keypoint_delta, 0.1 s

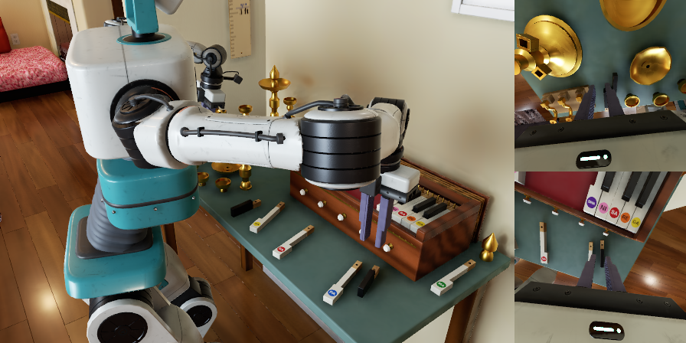R 221 545 708, 2 100 2, 74 0 -67, 23. L -181 588 1306, -19 98 -2, 48 7 -87, 24. Base. Camera 658, -1 48 87, 100 2 0

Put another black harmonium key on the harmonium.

R482520463502500507509500516 L500500500500500500500500500
